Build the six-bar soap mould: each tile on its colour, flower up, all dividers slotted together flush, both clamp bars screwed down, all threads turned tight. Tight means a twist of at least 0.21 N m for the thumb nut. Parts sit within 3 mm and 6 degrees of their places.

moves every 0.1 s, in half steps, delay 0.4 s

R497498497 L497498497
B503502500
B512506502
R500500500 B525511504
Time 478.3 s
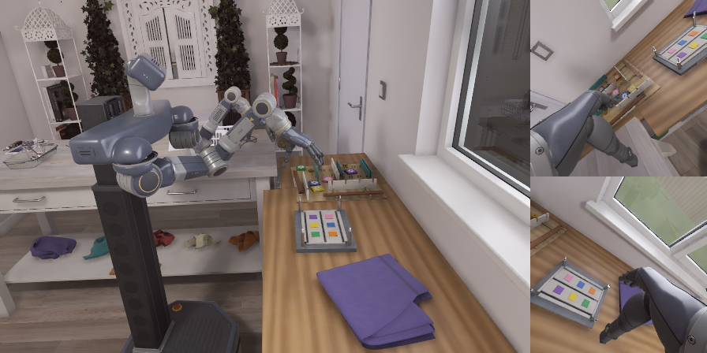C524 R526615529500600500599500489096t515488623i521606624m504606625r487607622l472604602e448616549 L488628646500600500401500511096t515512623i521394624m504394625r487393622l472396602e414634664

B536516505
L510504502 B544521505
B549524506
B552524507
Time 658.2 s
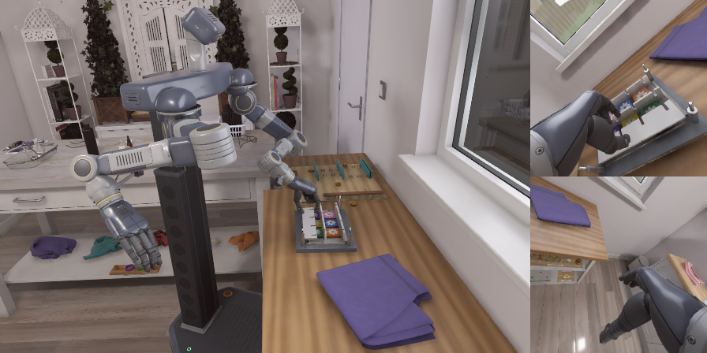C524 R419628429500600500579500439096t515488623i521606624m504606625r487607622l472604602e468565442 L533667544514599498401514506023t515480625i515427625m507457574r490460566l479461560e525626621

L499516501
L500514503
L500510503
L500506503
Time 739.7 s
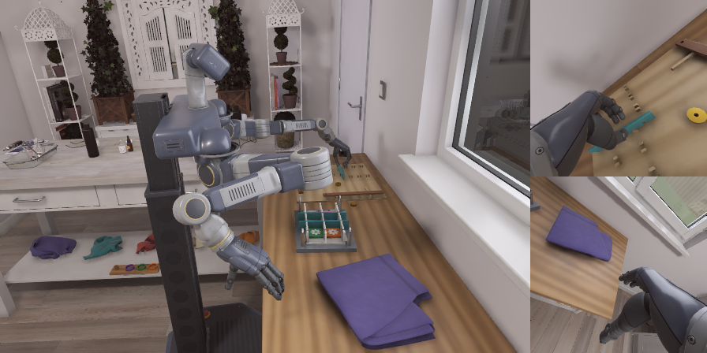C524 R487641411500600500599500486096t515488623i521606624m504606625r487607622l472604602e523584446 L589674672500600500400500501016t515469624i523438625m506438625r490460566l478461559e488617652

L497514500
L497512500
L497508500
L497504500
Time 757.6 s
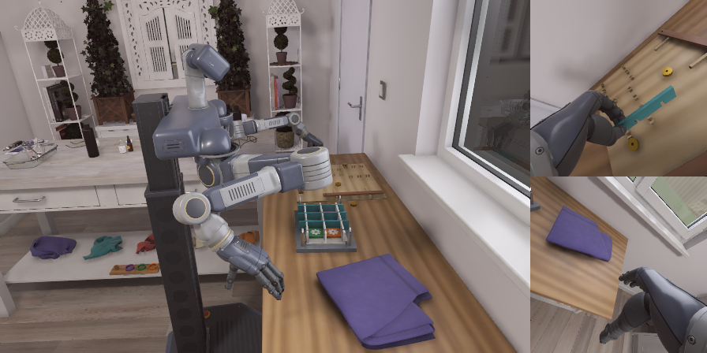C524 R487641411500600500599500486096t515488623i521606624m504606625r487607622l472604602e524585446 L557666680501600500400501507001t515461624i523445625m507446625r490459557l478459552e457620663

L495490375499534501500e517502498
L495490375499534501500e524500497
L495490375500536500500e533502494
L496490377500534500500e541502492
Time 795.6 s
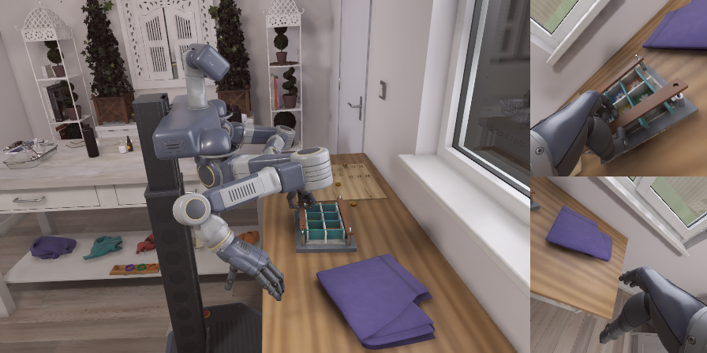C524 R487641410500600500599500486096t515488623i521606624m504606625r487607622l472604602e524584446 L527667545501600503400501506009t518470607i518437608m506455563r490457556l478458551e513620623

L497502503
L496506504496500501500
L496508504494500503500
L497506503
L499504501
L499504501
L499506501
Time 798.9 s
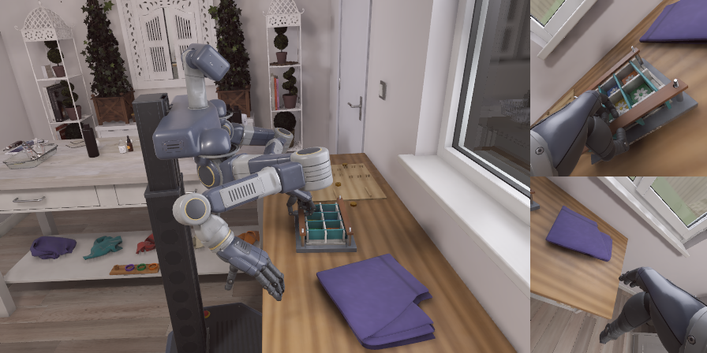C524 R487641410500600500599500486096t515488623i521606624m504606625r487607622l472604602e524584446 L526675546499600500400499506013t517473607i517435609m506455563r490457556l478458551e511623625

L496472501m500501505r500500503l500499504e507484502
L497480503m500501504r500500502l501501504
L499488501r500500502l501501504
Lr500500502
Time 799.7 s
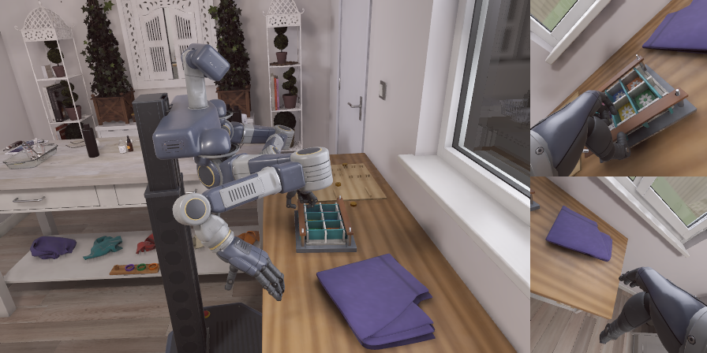C524 R487641410500600500599500486096t515488623i521606624m504606625r487607622l472604602e524584446 L526666546499600500400499506022t516479606i517428608m506457574r490460563l479461559e512620625

Lt501502505i500496506m500500505
Lt501510513i501486515m499498521
Lt500522517i504475516m499478542
Lt499528512i506473510m500445545
Lt499523504i505485503m501446529
Lt498512499i504495500
Lt499505499i502498500m501482500
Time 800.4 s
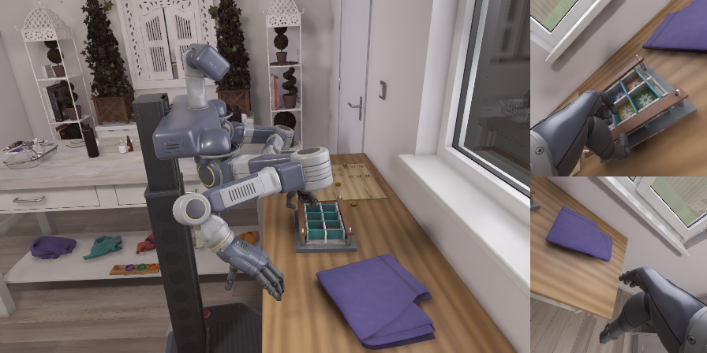C524 R487641410500600500599500486096t515488623i521606624m504606625r487607622l472604602e524584446 L526666546499600500400499506027t517482612i516422615m506457581r490460566l479461559e512620625

Lm500491499
hold
hold
L503482506t500496501i500504501m500504500
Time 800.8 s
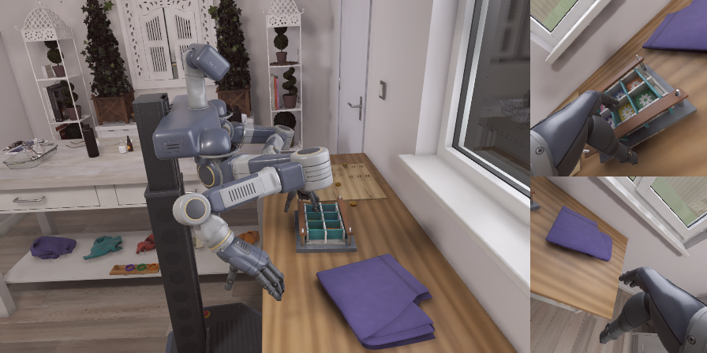C524 R487641410500600500599500486096t515488623i521606624m504606625r487607622l472604602e524584446 L526666546499600500400499506096t516510623i522396625m506403626r490460566l479461559e512620625

L512466513t500488501i500512500m500512500
L537468531500508500500t500487501i500511500m500512500
L561482550499516501500t499487500i500507499m500512500e458478573
L579498563497522500500t499488500i500509499m500512500e444478581
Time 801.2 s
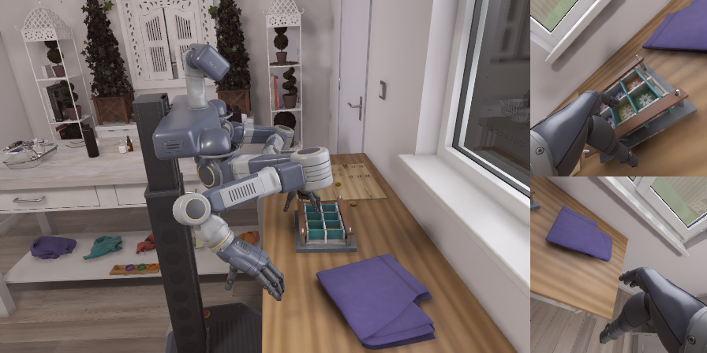C524 R487641410500600500599500486096t515488623i521606624m504606625r487607622l472604602e524584446 L526666546499600500400499506096t515512623i524395625m506394625r490460566l479461559e512620625

L590510572499524499500t500487500i500512500m500512500e438486578
L593516575500524500500t500486500i500512500m500512500e445490561
L593518575500526500500t500499500i500503500m500504500e455494543
L594518574500526497500t500492499i500504500m500504499r500500499l500500499e467496530
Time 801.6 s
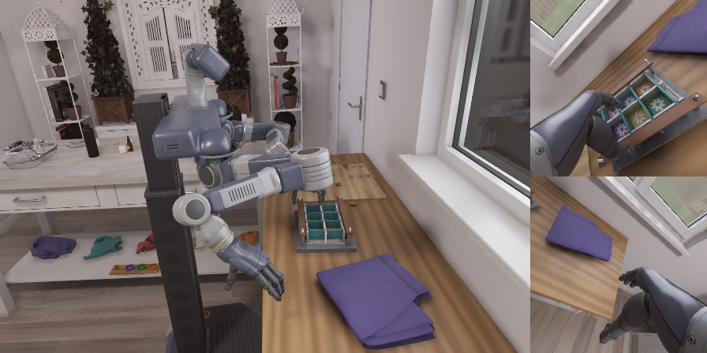C524 R487641410500600500599500486096t515488623i521606624m504606625r487607622l472604602e524584446 L534661552499600500401499512076t515499624i523408625m506407625r490460566l479461559e508616634

L594518574500524497500t500499500i500503500m500503500r499500500l500500501e481496517
L593522575499524499500t500497500i500505500m500505500r500500501e494504503
L590526572499526499500t500499500i500501500m500501500r500500501l500500501e506514492
L579534563500524497500t501484498i500507499m500506499r500500498l500500498e514524482
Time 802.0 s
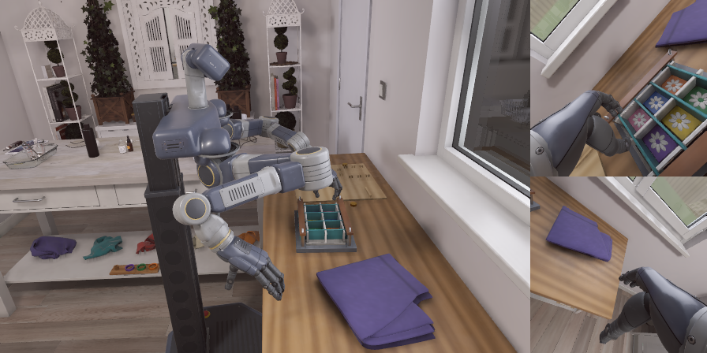C524 R487641411500600500599500486096t515488623i521606624m504606625r487607622l472604602e524584446 L555664568498600500405498530050t515485624i523420625m506420625r490460566l479461559e496613647

L564542550500520497500t500498500i500502500m500502500r500500499l500500499e518530475
L538546533501512499500t501492499i500506499m500506499r500500499
L518544516t500506501i500498501m500499501r500500501
L505528506
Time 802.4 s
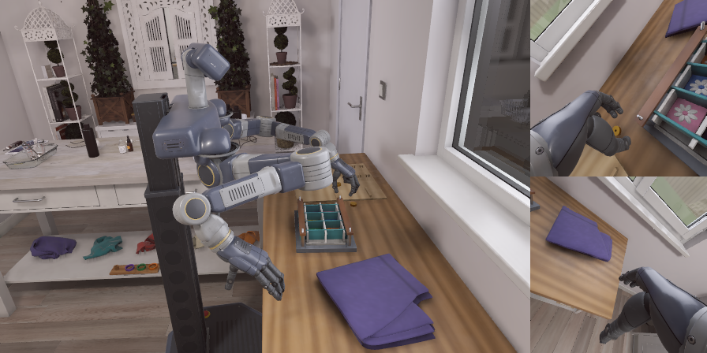C524 R487641411500600500599500486096t515488623i521606624m504606625r487607622l472604602e523584446 L578670586499600500413499550044t515482624i523424625m506424625r490460566l478461560e496615647

L499512501
hold
hold
hold
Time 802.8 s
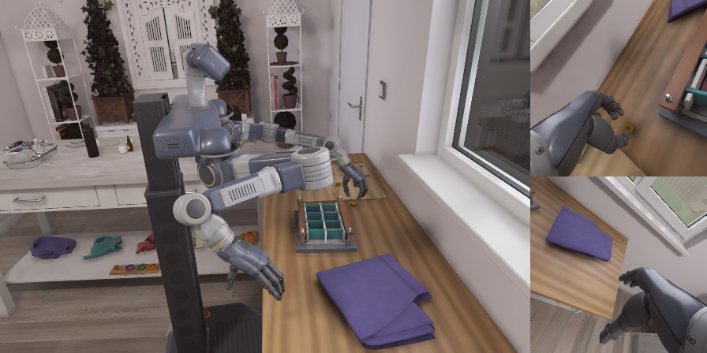C524 R487641411500600500599500486096t515488623i521606624m504606625r487607622l472604602e523584446 L586679591499600500417499556032t516475624i523428625m506428624r490460565l478461559e497620644

hold
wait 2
L499498499
hold
hold
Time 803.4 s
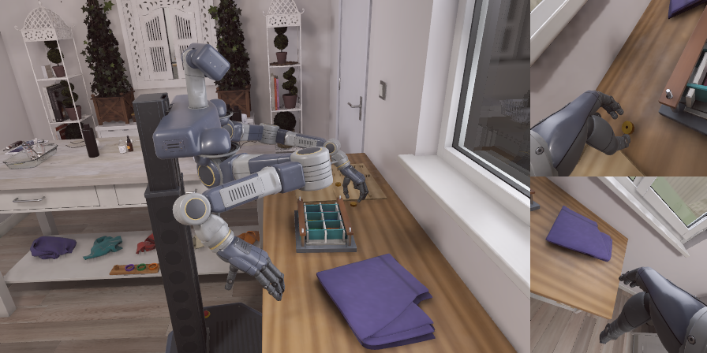C524 R487641411500600500599500486096t515488623i521606624m504606625r487607622l472604602e523584446 L586681592500600500417499556039t515480624i523425626m506426626r490460566l478461559e497621644

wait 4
L497506503499502499500
L498514504
L498520504
L497524503
L497524503
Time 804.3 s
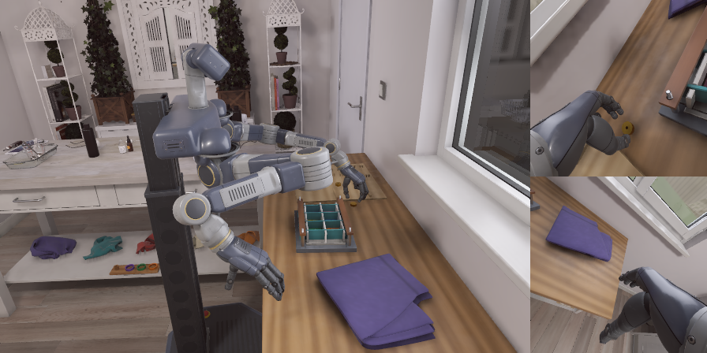C524 R487641411500600500599500486096t515488623i521606624m504606625r487607622l472604602e523584446 L586680591500600500417499556039t515480624i523425626m506426626r490460566l478461559e498620644

L497518500
L497510500
L499504501
L499502501
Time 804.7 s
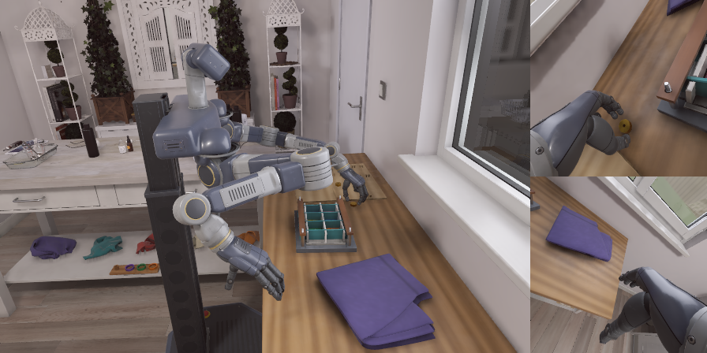C524 R487641411500600500599500486096t515488623i521606624m504606625r487607622l472604602e523584446 L586685592500600500417500556039t515480624i523425626m506426626r490460566l478461559e497623643

hold
hold
Li501500499
hold
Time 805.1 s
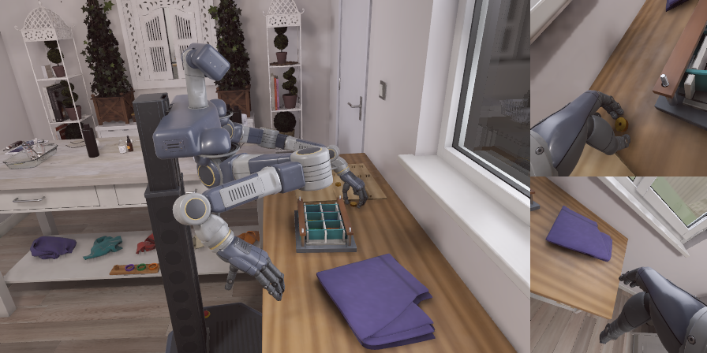C524 R487641411500600500599500486096t515488623i521606624m504606625r487607622l472604602e523584446 L586688592500600500417500556039t515480624i523425626m506426626r490460566l478461559e497625642

hold
Lt500501500
hold
Lm501499500
Lt500496500i499503501m501504500
Lt500495500i499504501m500505500
Li500504500m500505500
Lt500496500i500506500m500506500
Lt500496500i500506500m500505500
Li500505500m500506500
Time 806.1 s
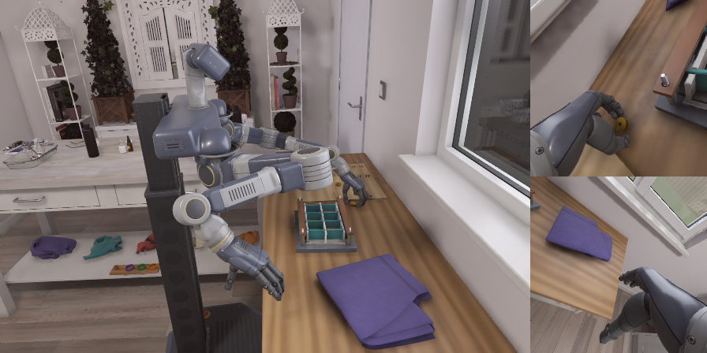C524 R487641411500600500599500486096t515488623i521606624m504606625r487607622l472604602e523584446 L586688592500600500417500556037t515479624i524427625m507428625r490460566l478461559e497625642

Lt500496500i500506500m500506500
Lt500495500i500506500m500506500
Lt499500500i500506500m500500499
Lt500495499i500502499m500502499
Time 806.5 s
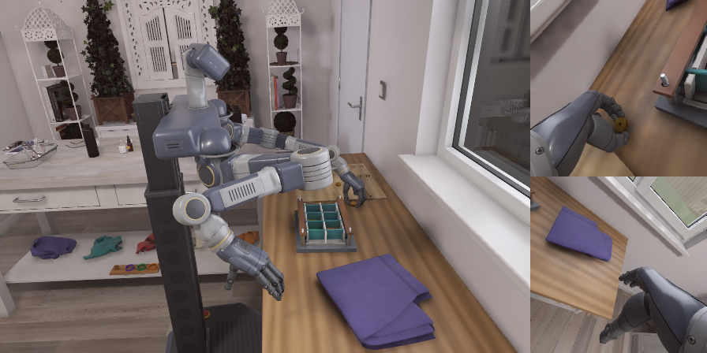C524 R487641411500600500599500486096t515488623i521606624m504606625r487607622l472604602e523584446 L586688592500600500417500556024t515474624i524434626m506435626r490460566l478461559e497625642

Lt501490497i499503498m500504498r500500498l501499499
Lt502486496i499504498m499506498r500500497l501499497
Li499505498
Lt501488497i499507498m499506498r500500497
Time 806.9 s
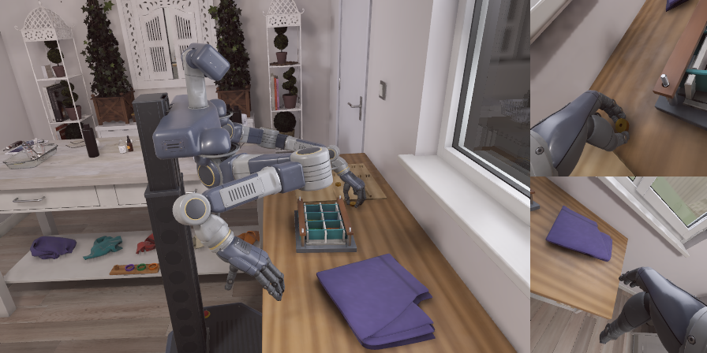C524 R487641410500600500599500486096t515488623i521606624m504606625r487607622l472604602e523584446 L586688592500600500417500556022t515475625i524438626m507437626r490460566l478461559e497625642

Lr500500497l500500498
Lm500506498l500500498
Lr500500497l500499498
L499498501
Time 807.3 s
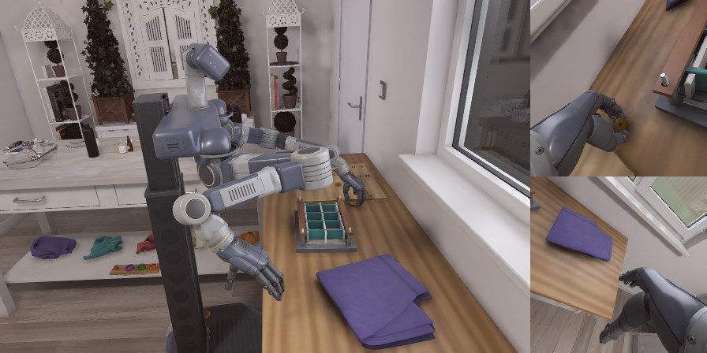C524 R487641411500600500599500486096t515488623i521606624m504606625r487607622l472604602e523584446 L586688592500600500417500556020t515472624i524437625m506438625r490460563l479460556e497625642

L499492501r500499497l500499498
L499484501e506486503
L497468500
L494452497r500499498l500499498
L488424487500498500500
